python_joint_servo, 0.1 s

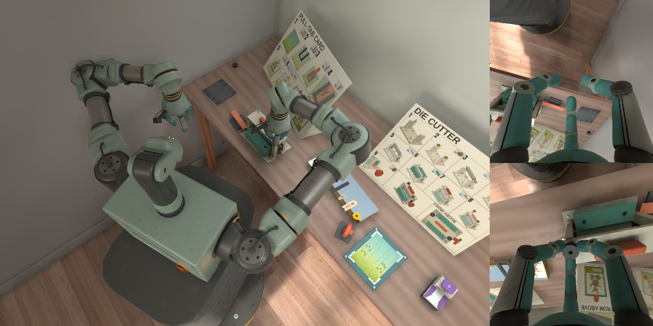R joints 105 19 -109 96 -103 89 -160, 498 -59 133, 0 0 -100, 90 44 0, 21, tips 0 -19 146, 16 9 145, -17 8 145. L joints 95 59 -76 134 -120 126 150, 346 256 200, 0 0 -100, -45 89 0, 38, tips 0 27 147, 23 -13 147, -24 -14 146. Torso joints 328. Base. Camera -119 -293 1110, 42 25 -87, 50 -87 -1
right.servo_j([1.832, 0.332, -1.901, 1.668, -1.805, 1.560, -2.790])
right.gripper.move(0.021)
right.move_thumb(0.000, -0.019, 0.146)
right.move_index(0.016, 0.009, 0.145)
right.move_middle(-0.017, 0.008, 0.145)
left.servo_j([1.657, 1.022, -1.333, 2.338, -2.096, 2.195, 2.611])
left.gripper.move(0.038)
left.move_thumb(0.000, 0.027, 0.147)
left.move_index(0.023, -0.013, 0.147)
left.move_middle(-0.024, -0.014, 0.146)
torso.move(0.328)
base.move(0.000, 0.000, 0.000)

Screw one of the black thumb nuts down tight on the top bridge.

right.servo_j([1.820, 0.330, -1.907, 1.663, -1.810, 1.552, -2.788])
right.gripper.move(0.006)
right.move_thumb(0.000, -0.009, 0.141)
right.move_index(0.007, 0.002, 0.140)
right.move_middle(-0.006, 0.000, 0.140)
left.servo_j([1.657, 1.020, -1.334, 2.334, -2.096, 2.196, 2.609])
left.gripper.move(0.039)
left.move_index(0.024, -0.013, 0.147)
